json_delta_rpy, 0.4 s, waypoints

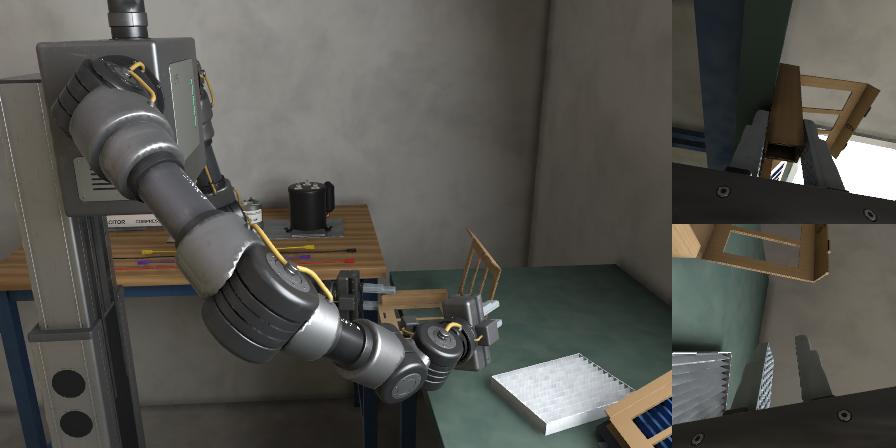R 650 -219 139, 67 74 -10, -13 24 96, 22. L 529 121 15, 97 -24 1, -1 -1 100, 29. Base. Camera 339 -1095 602, 5 95 -31, 100 -6 -2

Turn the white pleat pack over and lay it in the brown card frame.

{"right": {"position": {"x": 50.3, "y": -85.0, "z": -32.7}, "rotation": {"roll": -6.0, "pitch": 19.3, "yaw": -35.9}, "grip": 0.07}, "left": {"position": {"x": 0.0, "y": 1.0, "z": -2.1}, "rotation": {"roll": 0.0, "pitch": 0.4, "yaw": 0.0}, "grip": 0.00}, "base": {"forward": -0.1, "left": 0.0, "turn_left": 0.0}}
